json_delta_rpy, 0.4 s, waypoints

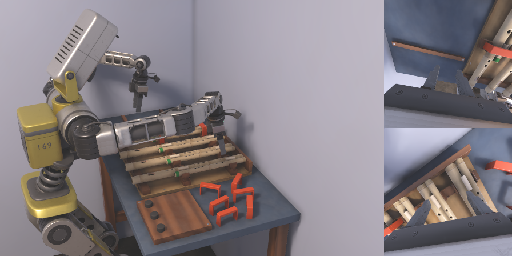R 607 -98 99, 20 -5 -98, -43 -90 -4, 87. L 398 307 147, -17 2 -98, -10 -100 0, 40. Base. Camera -226 -1457 988, 41 79 -45, 89 -46 0

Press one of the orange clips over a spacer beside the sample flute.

{"right": {"position": {"x": -29.9, "y": -162.7, "z": -14.4}, "rotation": {"roll": 3.0, "pitch": 10.5, "yaw": -22.8}}}
